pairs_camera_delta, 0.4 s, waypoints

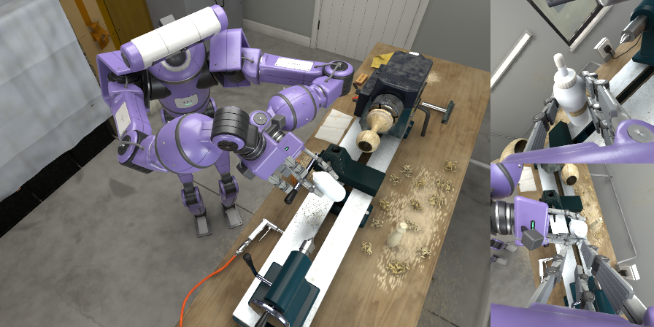R 109 28 813, 56 39 73, 50 55 -67, 24. L 218 52 906, 74 66 -16, -65 75 11, 50. Camera 1050, -6 -61 -79

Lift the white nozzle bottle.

R: position x=+34 y=+8 z=+20 rotation rx=+4.6 ry=+2.0 rz=+0.8 | L: position x=-11 y=+5 z=-1 rotation rx=+1.8 ry=+3.5 rz=+0.8 grip=-4
